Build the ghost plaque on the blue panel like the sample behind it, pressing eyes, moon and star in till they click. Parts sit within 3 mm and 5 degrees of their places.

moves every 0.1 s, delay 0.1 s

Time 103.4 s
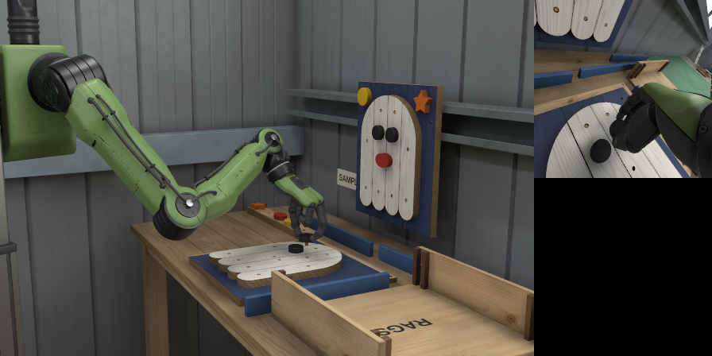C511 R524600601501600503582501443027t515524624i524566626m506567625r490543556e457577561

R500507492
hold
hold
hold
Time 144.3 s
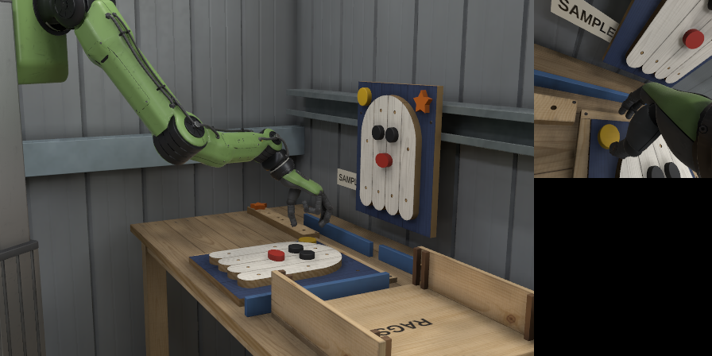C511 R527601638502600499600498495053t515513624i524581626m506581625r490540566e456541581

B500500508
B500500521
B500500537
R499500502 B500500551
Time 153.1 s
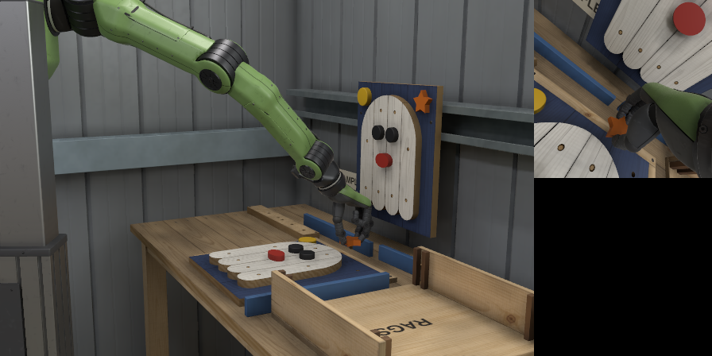C511 R552603605504600497588498548026t516525624i525568625m506565626r490543556e478504586

R502498457502503502500
R499498468502503501500
R498499479501502501500t501513497i498492498m500494498
R499500489
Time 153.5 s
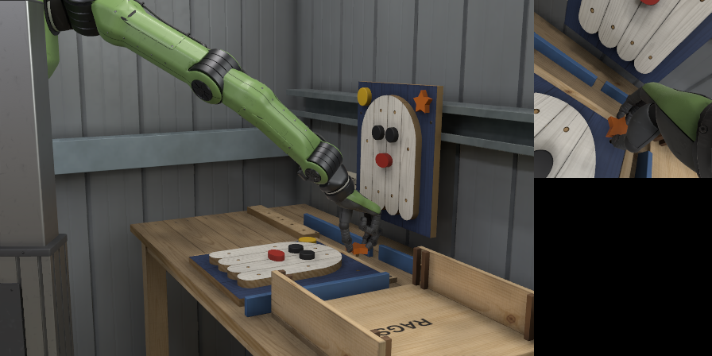C511 R552602589501600500590499544026t516525624i524568625m506565626r490543556e475510584

R500500496
hold
Rt500513497
hold
R500500500499500499500
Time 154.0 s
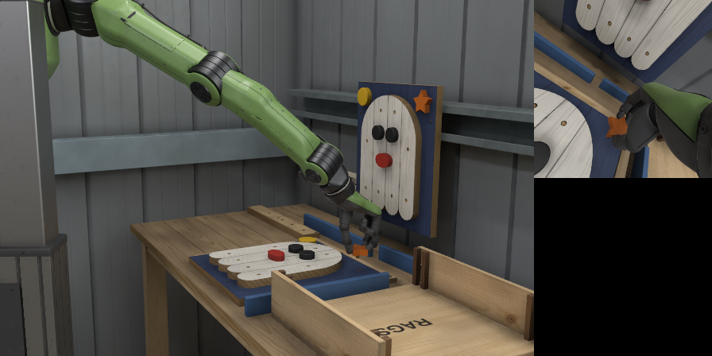C511 R552602587500600500590500544027t516525624i524568625m506565626r490543556e474511583

R500501500
R500501501499500499500
hold
hold
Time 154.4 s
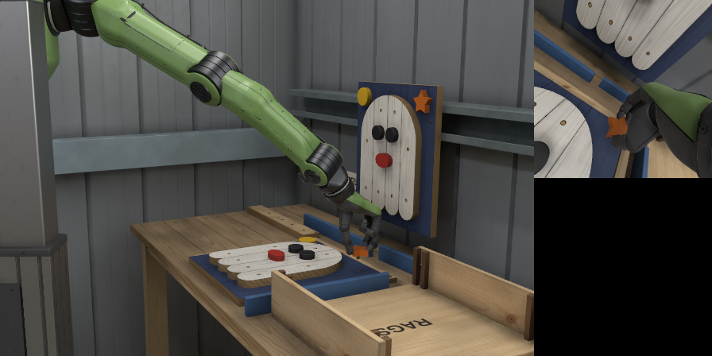C511 R552603587501600499590499544027t516525624i524568625m506565626r490543556e474511583

hold
hold
R500500499
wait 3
R499502500
R499509500e500508499
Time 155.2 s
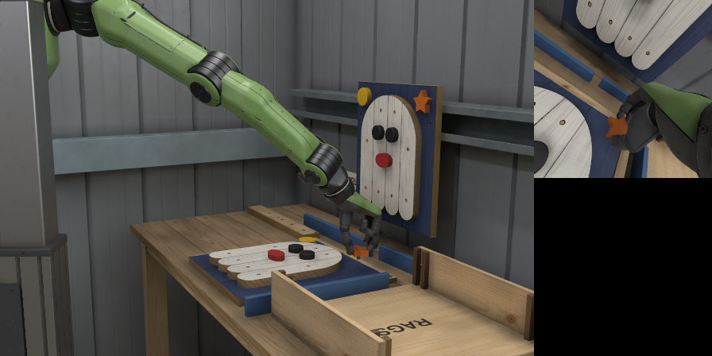C511 R553603587502600498590499544027t516525624i524568625m506565626r490543556e474511583

R500516500e501515499
R501518500e501518499
R501515500e501515500
R500508500e500508500
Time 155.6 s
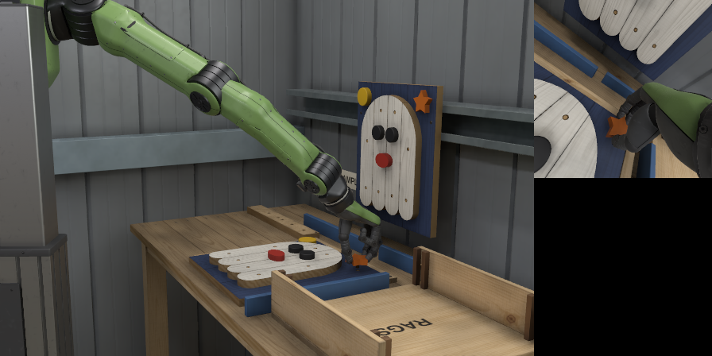C511 R552609587501600498590499544027t516525624i524568625m506565626r490543556e474516583

hold
hold
hold
hold
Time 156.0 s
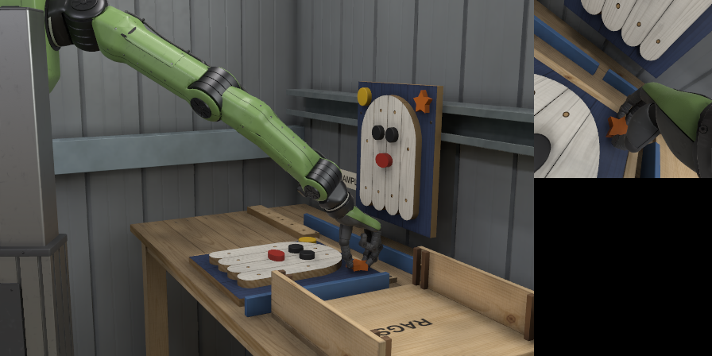C511 R552611587502600498590499544027t516525624i524568625m506565626r490543556e474519583

R500503500500500499500
R499505500t500510498i498494499m500496499
R498504500t500503500i499498500m500499500
Rt500499500i500501500m500501500
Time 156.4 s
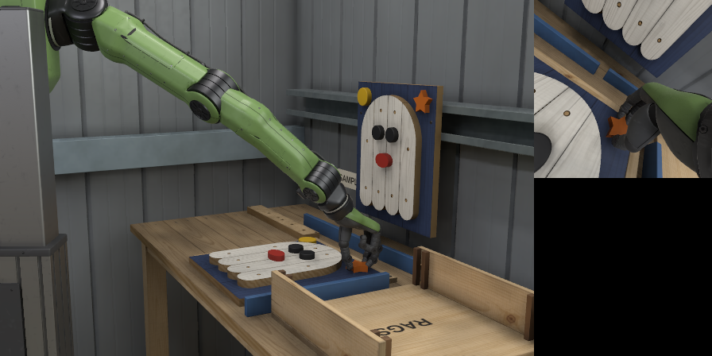C511 R552612587503600499590498544027t516525624i524568625m506565626r490543556e474520584

Rt500498500i500502500m500502500
R500501500500500500500t500496500i500503500m500503500
Rt500495500i500504500m500504500
Rt500492500i499509499m501513499r500498504
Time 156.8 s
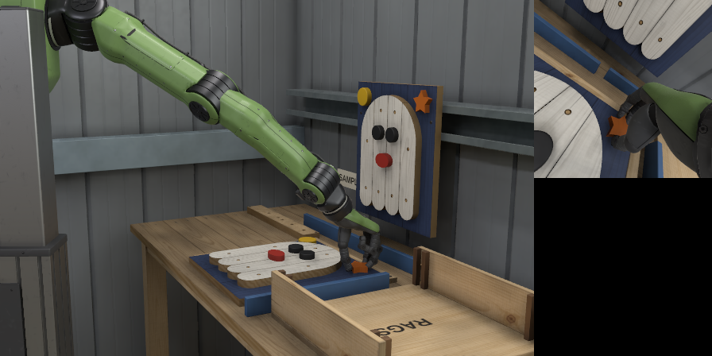C511 R552612587503600498590498544032t516523625i525571626m506567626r490543556e473520584

Rt500495500i499508499m501513499r500497506
Ri499504500m501507500r500497507
Rm500501500r500499506
R500499500i500498500m500498500r500500504
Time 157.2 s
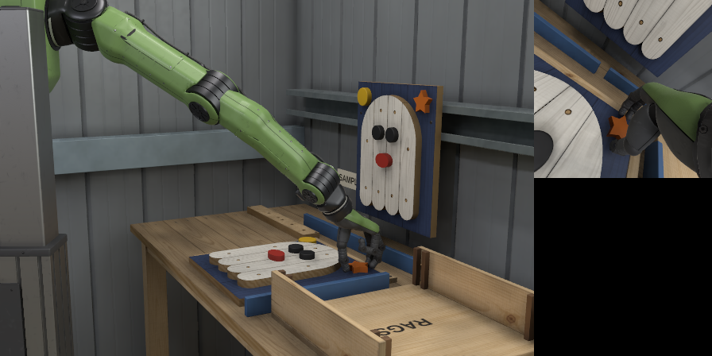C511 R552612587503600498590498544049t516516625i524579625m507580625r490540561e473520584

R501496500500500501500i500499500r500501503
R501493500499500502500t499500500
R500491500499500503500r500500501
R500490500500500503500
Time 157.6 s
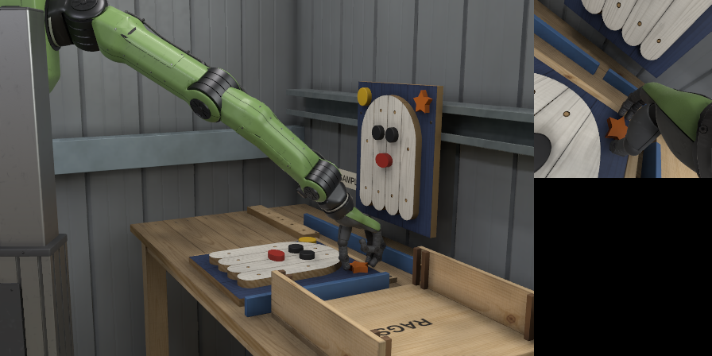C511 R552611587502600498590500544047t515516625i524578625m507578625r490540566e474518583

R500489500500500503500
R500490500499500503500
hold
R500498500500500501500
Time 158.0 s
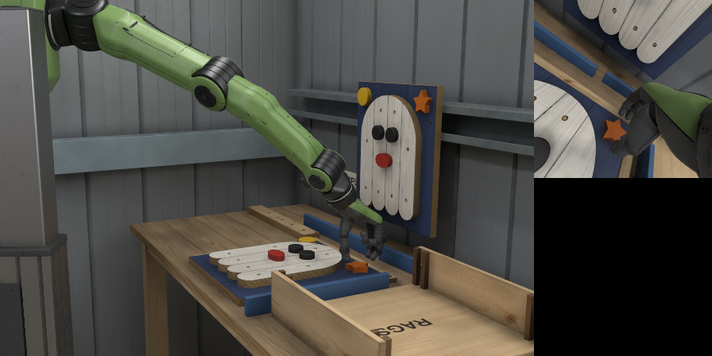C511 R552606587497600497590504544047t515516625i524578625m507578625r490540566e477512582

hold
hold
Rt501500500
Rt516507500i501511500m500504501r500500501
Rt542528493i502533495m500520502r500499516
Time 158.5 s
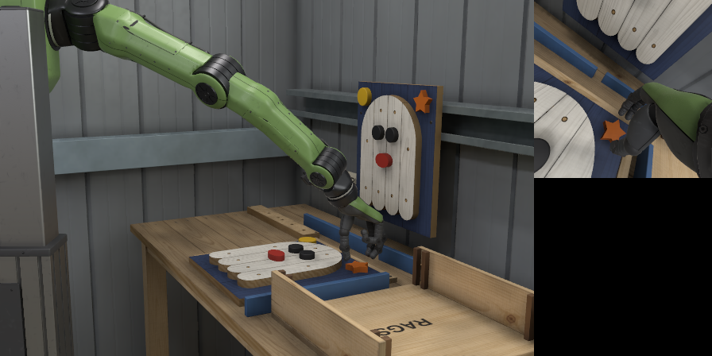C511 R552606587496600497590505544047t515516625i524578625m507578625r490540566e477512582

Rt553550477i503553481m499544498r497525547
Rt537566460i502548476m498560485r493577548
Rt505564455i501531479m498549480r493599519
Rt487544468i500515487r496579489
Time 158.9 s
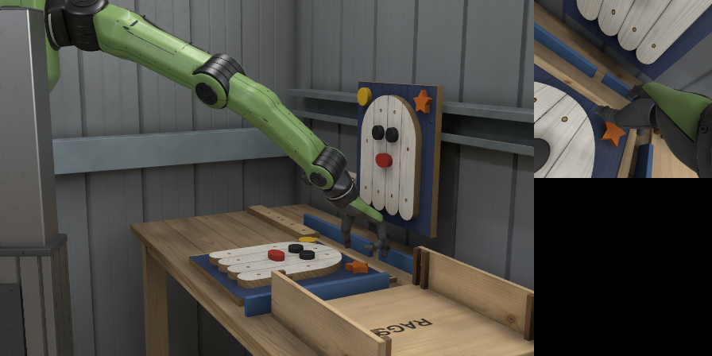C511 R552606587496600497590505544049t570560606i526627611m506620625r487562613e477512582

Rt489519486i500505495m499511491r499535481
Rt497500501i496491509m499500500
Rt496486511i491461526m499462517r500481511
Rt487472514i491430528m500413505r504430513
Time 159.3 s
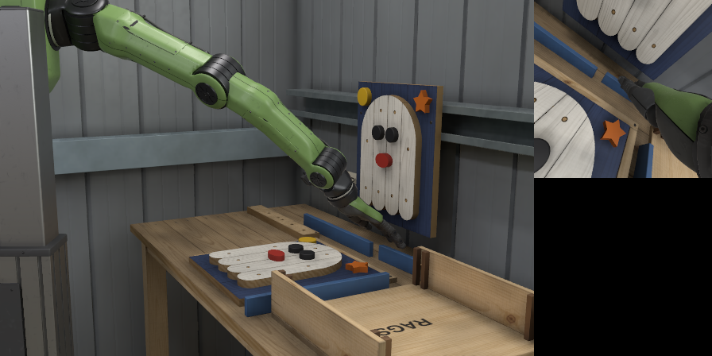C511 R552606587496600497590505544028t561601575i526639601m504648608r483640603e477512582

Rt474460508i495422515m502405470r507404480
Rt468457496i499442501m503436450r506424454
Rr504467452
Rt485482494
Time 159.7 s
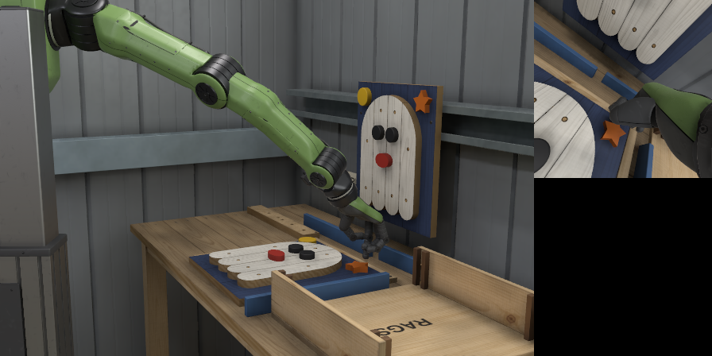C511 R552606587496600497590505544000t537563587i517558627m505548590r489545592e477512582

Rt494496496i500497499m500499496r500500492
Rt496497498i500498500r500500497
hold
hold
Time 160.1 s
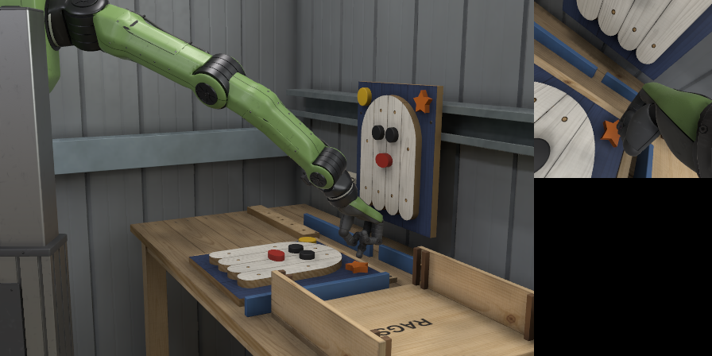C511 R552606587496600497590505544000t522547580i517549625m506544575r490540567e477512582

R499501500
R499503500501500499500t500499500
R499504500502500499500
R499504500502500499500
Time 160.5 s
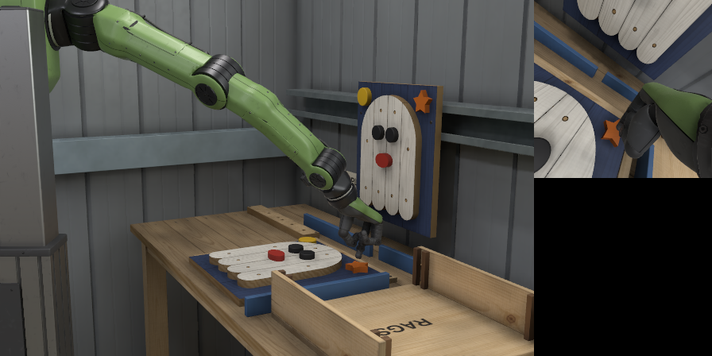C511 R552607587497600498590504544000t521545580i517548625m506544575r490540566e476513582

R499505500
R499507499501500498500
R500508499500500497500
R499509500500500497500
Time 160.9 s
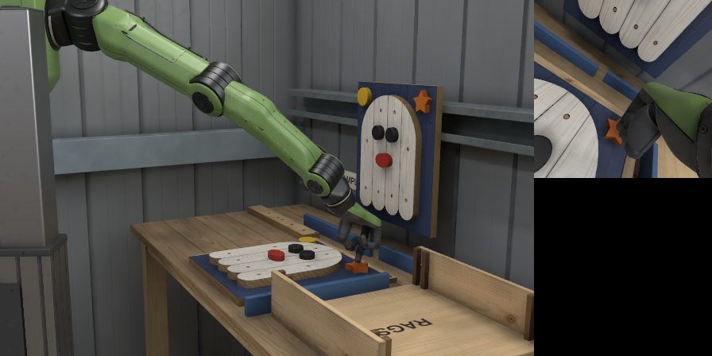C511 R552609587499600500590501544000t521544580i517548625m506544575r490540566e475517582

R498511500500500497500
R497513500500500498500
R496514500
R496512499
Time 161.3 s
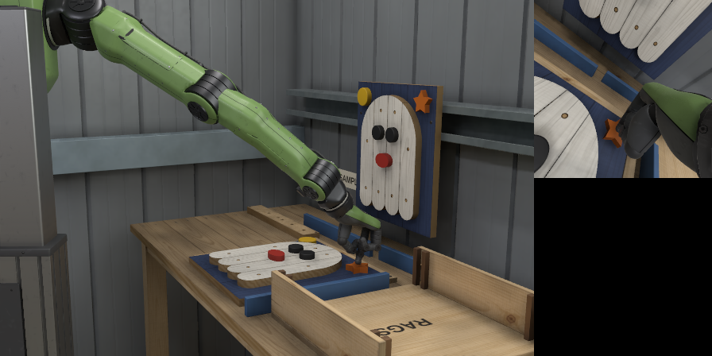C511 R553610587504600500590496544000t521544580i518544623m506544575r490540566e474521585

R497505499500499504500i499505502
R498496499500499506500
R500490500498500506500i499505502
R500487502497500504500
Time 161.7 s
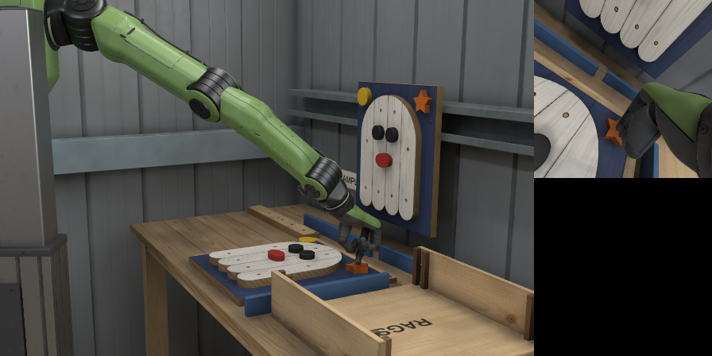C511 R552609586500600500590500544000t521544580i517547624m506544575r490540566e474518583

R498490502498500502500i500499500
hold
R500500500
hold
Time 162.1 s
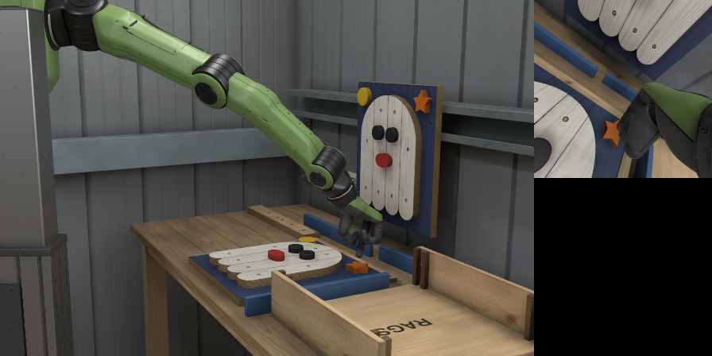C511 R552606587496600497590505544000t521544580i517548625m506544575r490540566e477512582

hold
Rt500502505i499508502m500500504
Rt498492529i499527505m499503520
Rt495468543i502546503m499523541
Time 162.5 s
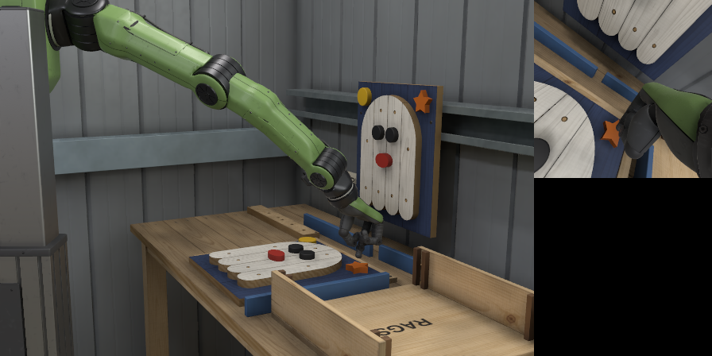C511 R552606587496600497590505544000t521544581i517547624m506543575r490540566e477512582

Rt495450537i506547500m500555545
Rt496451517i506534496m501553530
Rt499473502i505518496m501537510
Rt500488498i502510497m501517500
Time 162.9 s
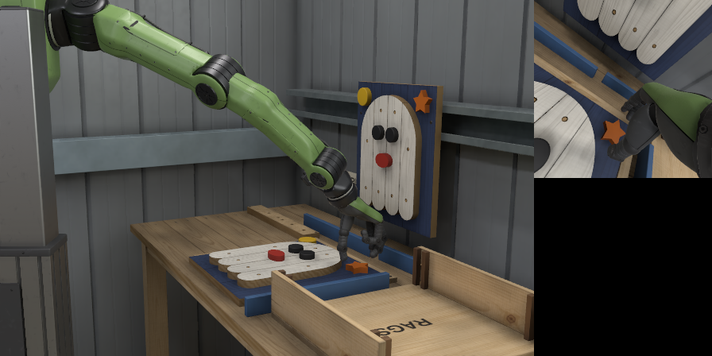C511 R552606587496600497590505544076t516501626i521596627m506588625r490540566e477512582

Rt500495499m500509500
Rm500506500
hold
Rt500505501i501498500m500498499
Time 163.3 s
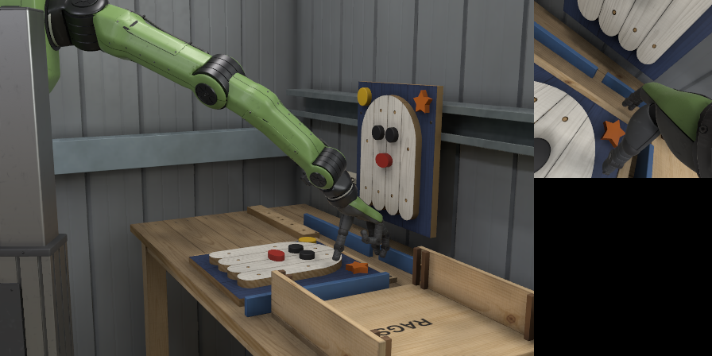C511 R552606587496600497590505544096t515489623i523604625m506605626r490540566e477512582

R499499500501500501500t500515502i501489501m500489500
R499499501502500501500t500516501i500489500m500488500
R499499501502500501500t500513500i500492499m500488500
R500500500t500510500i500493499m500488500
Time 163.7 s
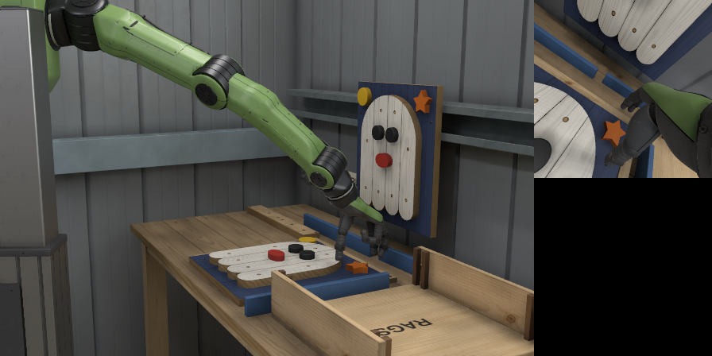C511 R552606587495600499590505544080t515500625i524594626m506597625r490540566e477513582

R500506500500500498500t499512500i500489500m500488500
R499512500500500496500t499509500i500488500m500488500
R499514500501500495500t500505500i500495500m500495500
R500512500500500496500t500502500i500495500m500495500
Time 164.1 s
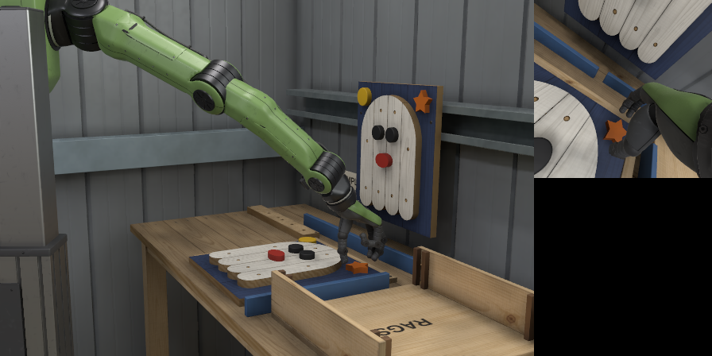C511 R552608587498600500590502544054t515514625i524583625m506583625r490540566e475516582

R500508501500500497500t501503500i500498500m500498500r500500499
R500503500t500499500
R499500500500500500500t500505499i500497499m500497499
Rt500501500i500497500m500497500
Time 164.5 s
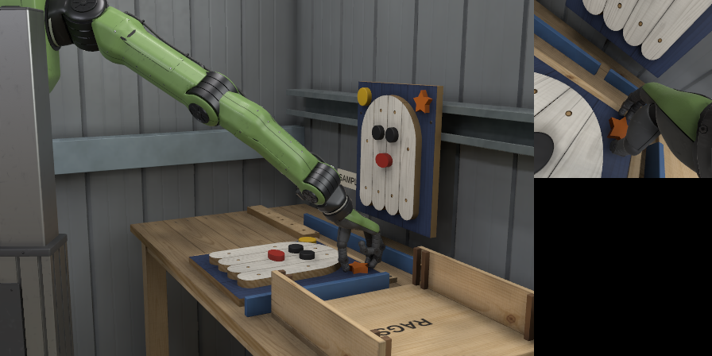C511 R552612587503600500590498544048t515516625i524579625m506579625r490540566e473521584

Rt500504500i500495500m500495500r500500501
Rt500504500m500496500
Ri500495500m500495500
R500500500t500504500i500495500m500495500
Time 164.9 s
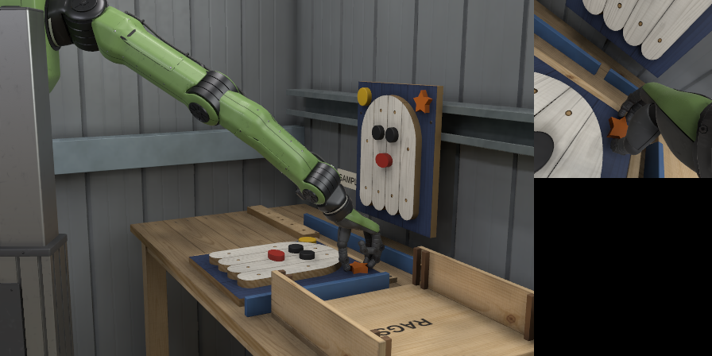C511 R552612587502600500590498544040t515519624i524574625m506574625r490540566e473521584

Rt500504500
Ri500496500m500498500
Rt500504500i500495500m500501500
Rt500502500i500499500m500498500
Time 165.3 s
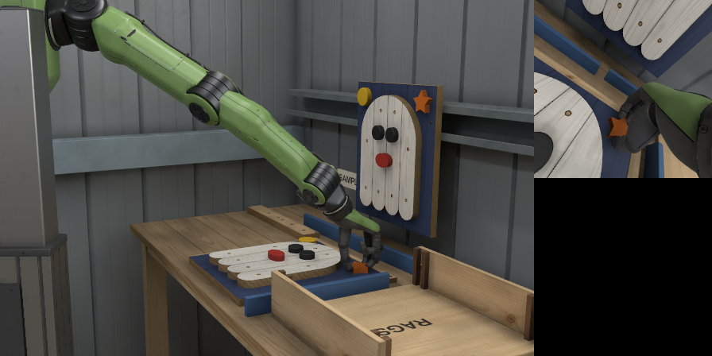C511 R552612587503600500590498544032t515523624i524569625m506571625r490540566e473521584

Rt501511498i499496499m500494498r500500498
Rt501516496i499494498m500490497r500500497
Rm500492497
Rt501516496i499492498m500491498r500500497
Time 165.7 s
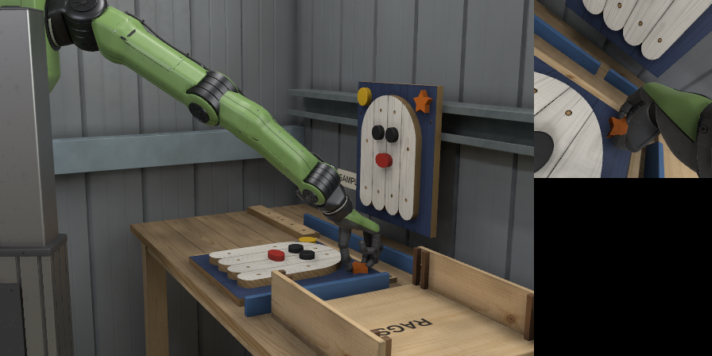C511 R552612587502600500590498544028t515525624i524568625m506569625r490540564e473521584

R500498501r500500497
R500497501500500501500
R500497500t502516495i499492498r500500497
Rt502519495i498491498m500491497
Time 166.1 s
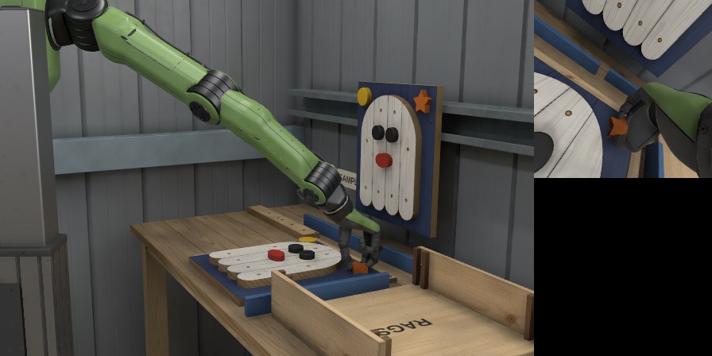C511 R552612587502600500590499544027t515526624i524567625m505568625r490540561e474520584

Rt502521494i498490498m500490496r500501497
Rt502522493i498490497m500489496r500501497
Rt502519495i498491498m501491497
R500499501t501508498i499496499m500496499r500499500
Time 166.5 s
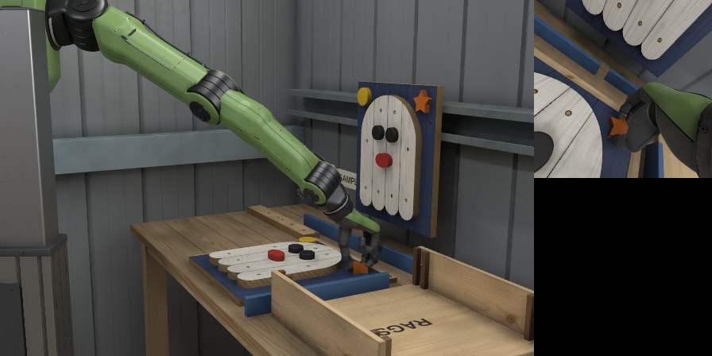C511 R552612587502600500590499544026t515526624i524567625m505567625r490541558e474520584

R500500501500500499500t500499500i500501500m500501500r500499502
Rt500498500i500502500m500502500
Rt500498500i500504500m500504500
Rt500497500i500505500m500505500
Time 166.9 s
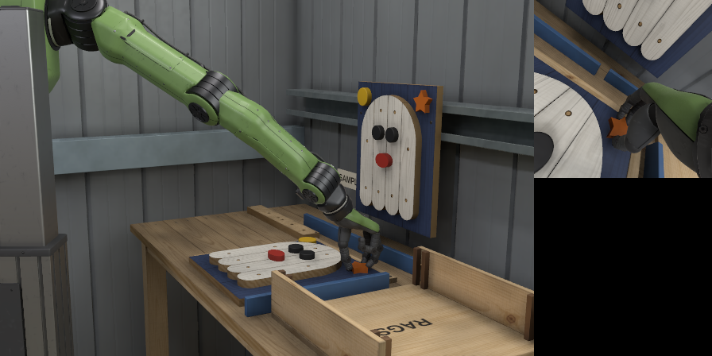C511 R552612587503600500590498544030t515523624i524569625m505569625r490540559e473521584

Rt500492500i500509500m501509500r500500503
Rt501491500r500500505
R499500499t500495500r500500505
Rr500500504
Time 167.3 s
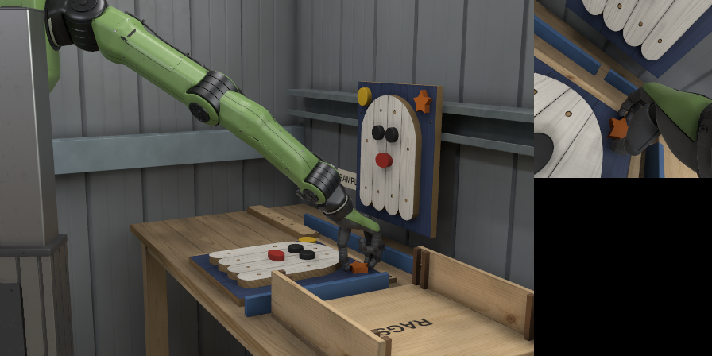C511 R552612587502600500590498544047t515516624i524577625m506578625r490540563e473521584

hold
R500496500m500499500
R500489500r500500501e500489500
R500480500e501481499
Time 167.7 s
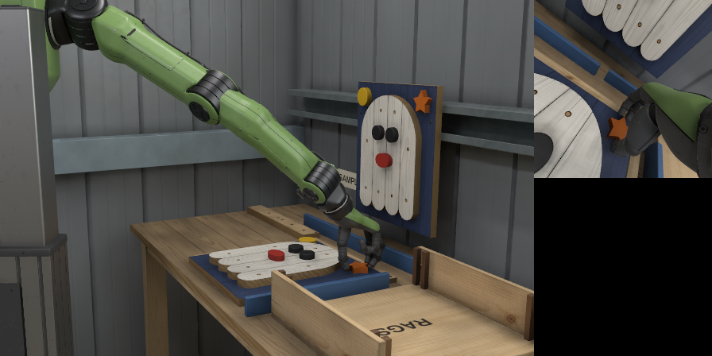C511 R552611587502600500590498544048t515515624i524578625m506578625r490540565e473520584

R499475500e502475498
R498473500e502472498
R498474500e502474498
R499476501e501477499
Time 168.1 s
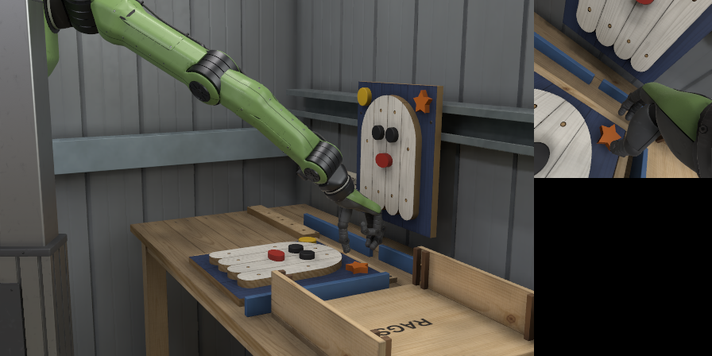C511 R552600587501600500590499544047t515515624i524578625m506578625r490540566e474510584

R499482500e498482501
R498490500e498490501
hold
hold
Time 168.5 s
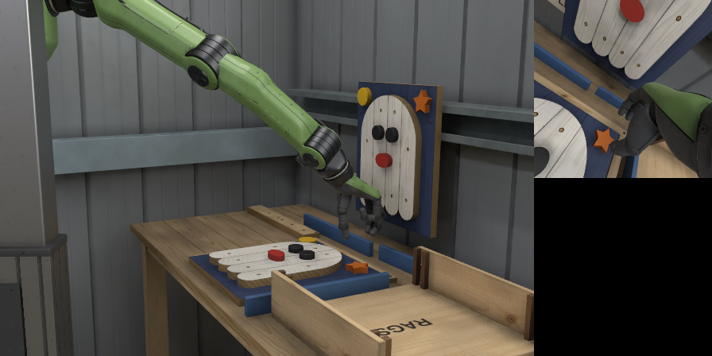C511 R552593587502600500590498544047t515515624i524578625m506578625r490540566e473502584

hold
R501499500
hold
hold
hold
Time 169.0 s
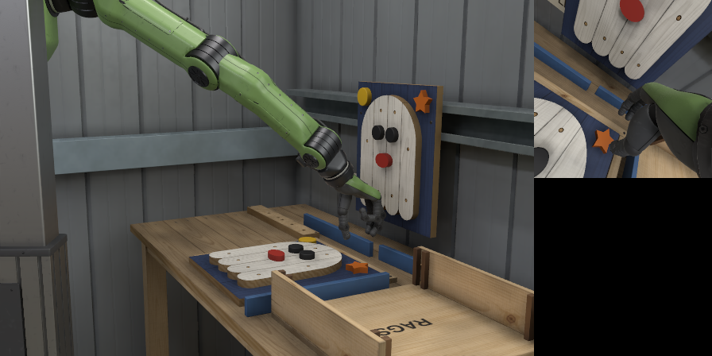C511 R552594587502600500590498544047t515515624i524578625m506578625r490540566e473502584

hold
hold
hold
hold
